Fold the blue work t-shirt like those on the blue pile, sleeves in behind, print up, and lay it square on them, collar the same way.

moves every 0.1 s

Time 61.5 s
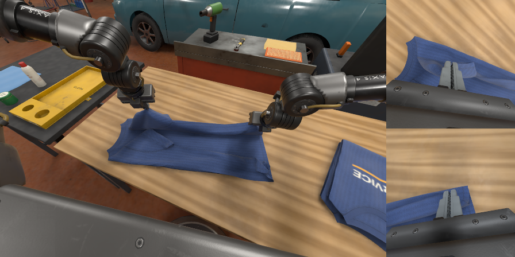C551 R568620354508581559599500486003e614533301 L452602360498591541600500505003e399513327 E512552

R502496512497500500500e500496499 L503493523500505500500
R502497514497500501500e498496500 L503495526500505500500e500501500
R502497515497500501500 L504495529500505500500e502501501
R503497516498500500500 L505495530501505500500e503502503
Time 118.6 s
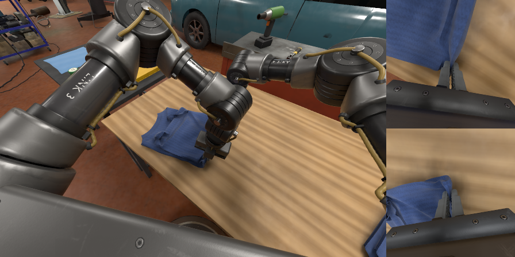C551 R531631364488599505592514463007e577540316 L512631316488599505592513463006e475528332 E512552

R498486501 L498487500
R497486501e499488498 L498486501
R498485501e498487498 L497485501
R498485500 L498485500
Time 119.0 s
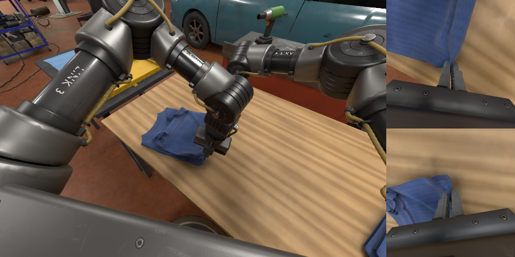C551 R530624364487599505592514463007e576535315 L511624317488599506592514463005e472523332 E512552

R498485500 L498485500
R498484501 L498485501
R498484501 L498483501
R497482501 L498482500
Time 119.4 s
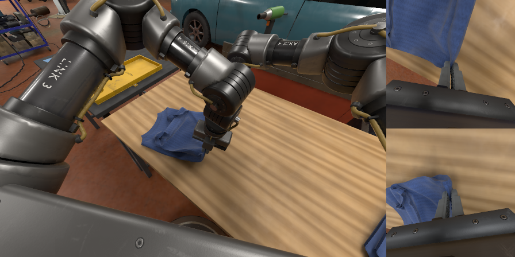C551 R529618365487599505592514463007e575531314 L511617317488599505592513463005e470518331 E512552

R497481500 L497481500
R498480500 L497480500
R498479500 L498479500e494482494
R497479500 L498479499
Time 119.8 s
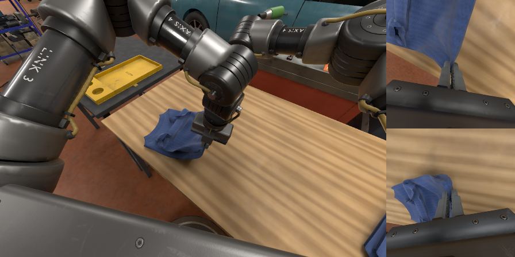C551 R528609365487599505592514463007e574526313 L510609317488599506592514463005e467511329 E512552

R497478500 L497478499
R497478499 L497478499
R497477499 L497478499
R498477500 L498478499
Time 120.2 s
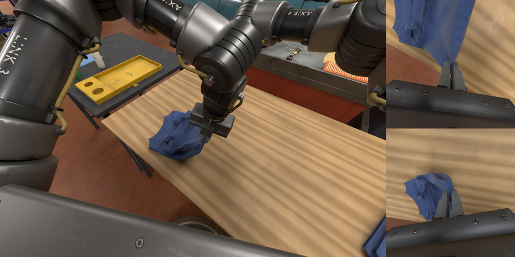C551 R527599365488599505592514463007e572520311 L508599317488599505592513463005e463504327 E512552

R498477500 L498477499
R497478499 L497477499
R497478498 L497478499
R498478498 L498479499
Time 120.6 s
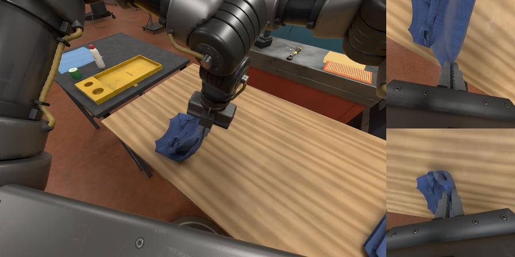C551 R526590364487599505592514463007e570514309 L507590317488599505592513463005e460498324 E512552

R499479499 L499479498e495483489
R499480498 L499479498e495479485
R499479497 L499479497e494478483
R499479496 L498479496e493481485
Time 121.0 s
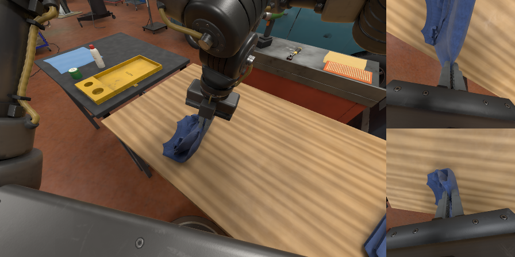C551 R525581363487599505592514463007e568509307 L507581316488599506592514463005e457490318 E512552

R498479495500500499500e494482491 L498479495e492485488
R498479494e492479489 L499479494499500499500e491487490
R498478493e493481490 L498478493
R498477492500500499500 L498478492
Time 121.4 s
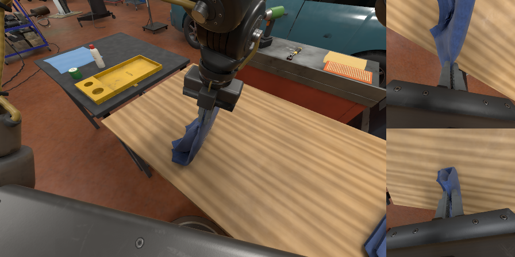C551 R524571361489599505592512463007e566501303 L506571313489599505592512463005e454483313 E512552

R499477491 L498478491500500499500
R498477491e494483489 L498477490
R498478490499500499500e493481487 L498477490
R497477489e492482487 L498477489499500500500
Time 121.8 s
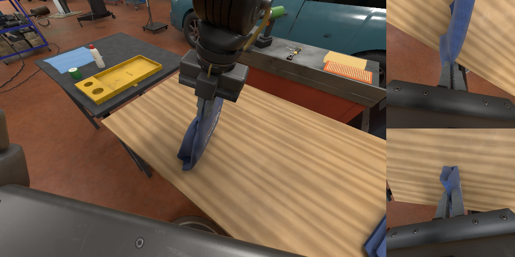C551 R523562357490599505592511463007e564494298 L505562309490599505592511463005e450478308 E512552

R498478489 L498478489499500499500
R498479490 L498479490
R498479490499500499500 L498479490
R497479489 L498480489
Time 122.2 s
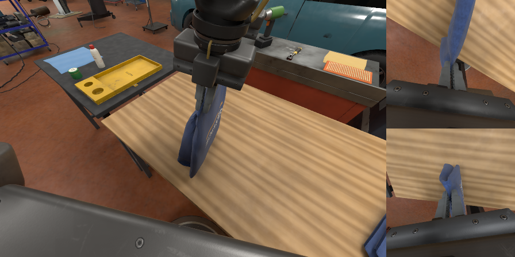C551 R522553352491600504592510463007e561488293 L504553305491599504592510463005e447474303 E512552

R498481489e493484485 L497481489499500499500
R498482490500500499500 L498481490
R499483491 L498483491
R498485492499500499500 L498485491500500499500
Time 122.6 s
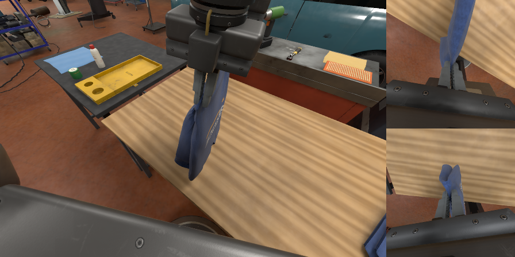C551 R522545348492600504593509463007e559482288 L503545301492600503593509463005e444470298 E512552

R499486493 L499487492
R498488494 L498488493
R499489494500500499500 L499490495499500499500
R500492495 L500492496
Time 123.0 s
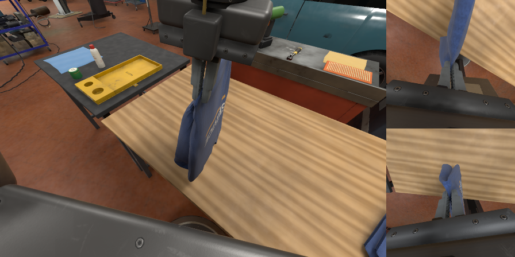C551 R521540346493600503593507463007e556480284 L503540298493600503593507463005e442468295 E512552

L500495498
R500499500
L500500500
hold
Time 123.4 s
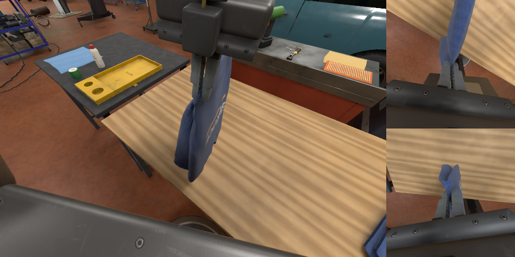C551 R521540345493600503593507463007e555479283 L503539298493600503593507463005e442468294 E512552

hold
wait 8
R502499497500502500500 L498499498500502500500
R504499493499504499500 L497499497499505499500
R506499490499506499500 L496499495499506499500
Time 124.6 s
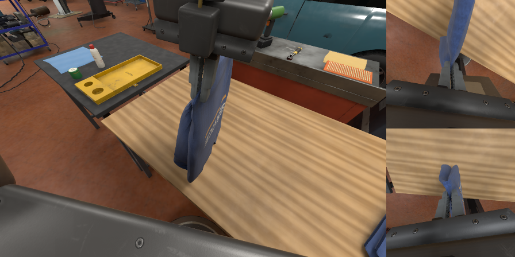C551 R522539344494600503592507461007e556479283 L502539297494600502591506460005e440468294 E512552

R507499489498508499500 L494499495498507499500
R508499488498509499500e510493493 L494499494498509499500
R508499487498509499500e512492491 L494500494498510499500
R510499484498510499500e513492491 L493499493498510499500
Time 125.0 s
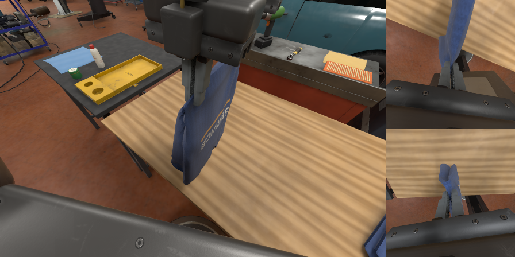C551 R525539339495600501586504449006e561476280 L500539295496600501586504449005e437468295 E512552

R510499482498511499500e513492490 L493499493498511499500
R510499481498512499500e514492491 L493499494497512499500
R510499480497513498500e514493490 L493499494497512499500
R511499479497513498500e514492489 L493499494497513498500
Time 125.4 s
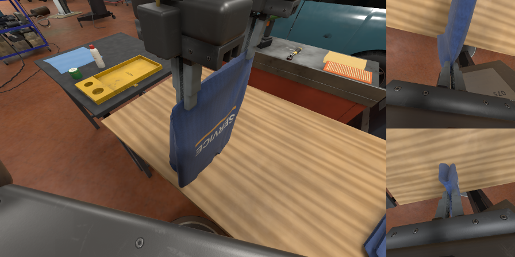C551 R529539331497600498576501435006e567473276 L497539292497600498576501435005e432469296 E512552

R511499477497514499500e516494489 L493499494497514498500
R510498476497514499500e516494488 L493499494497514499500
R510498475497514498500e515493487 L493498494497515499500
R510499474497514498500e516495488 L494498495497515498500
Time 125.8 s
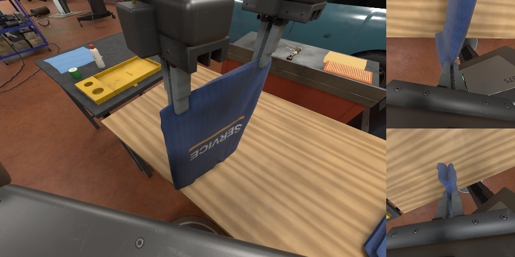C551 R534539321499600495561497421006e574470271 L493539290499600494561496421005e427470297 E512552

R509499473496515498500e518498491 L494499496497515498500
R509499473496515498500e519499491 L495499496497515499500
R508499473497515499500e518497488 L496499496497514499500
R508499473497515499500e516496486 L497499496497514498500
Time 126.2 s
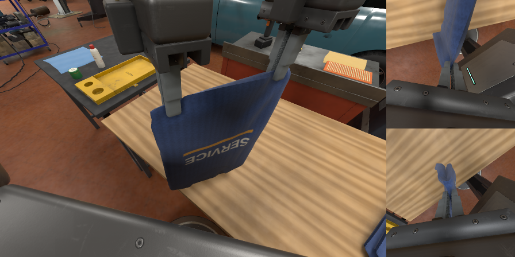C551 R538539309499600491542492410006e583469266 L491538288499599490542491410005e424471298 E512552

R507498472497515498500e516498488 L497499496497515498500
R505498473497514498500e517500492 L497499497497514499500
R505499474496514499500e517502494 L498499498497514499500
R505500475496513499500 L499499499498514498500
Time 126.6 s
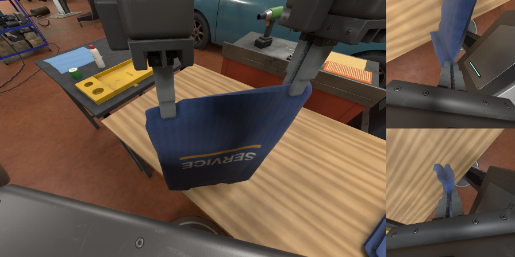C551 R540538298499599487522487403006e591469262 L490538287499599486521486403005e423472298 E512552

R504500475497513499500 L500499498498513498500
R502499476497512498500 L500499498498512499500
R502499477497512498500 L500499498497511499500
R502499479498511499500 L501499498498511499500
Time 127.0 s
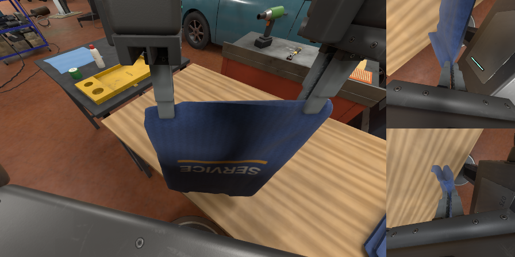C551 R541538288499599483503483402006e597471260 L490538286498598483503483402005e423472299 E512552

R501499481498510499500 L501500499498510499500
R501499483497509499500 L502500499498509499500
R501499485498508499500 L501499499498508499500
R500499488498506500500 L501499499499507499500e501497496
